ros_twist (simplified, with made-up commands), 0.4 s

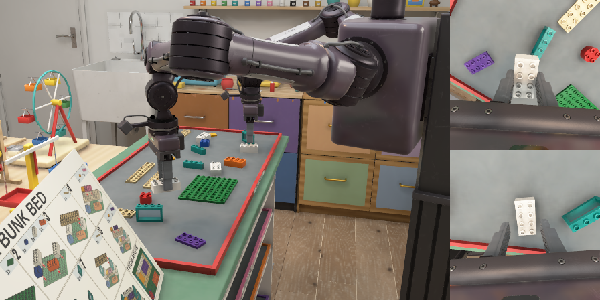R 537 -280 59, 0 0 -100, 49 -87 0, 45. L 451 301 115, 0 0 -100, 79 -61 0, 30. Base. Camera -187 1098 530, 49 -81 -32, -86 -51 0

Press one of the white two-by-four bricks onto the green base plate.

right_twist: {linear: {x: 0.000, y: 0.000, z: 0.000}, angular: {x: 0.00, y: 0.00, z: 0.00}}
right_gripper: {position: 0.045}
left_twist: {linear: {x: -0.004, y: -0.144, z: -0.012}, angular: {x: 0.00, y: -0.01, z: -0.55}}
left_gripper: {position: 0.021}
cmd_vel: {linear: {x: 0.000, y: 0.000}, angular: {z: 0.000}}
